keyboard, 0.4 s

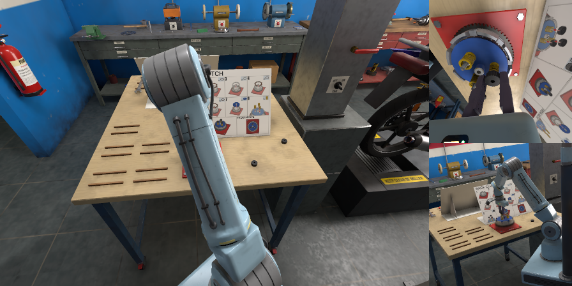R -53 502 617, 0 100 0, -25 0 97, 24. Head -40 42. Camera 611, 0 67 74, 100 0 0

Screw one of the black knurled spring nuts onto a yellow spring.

> d10 s4 e51 x9
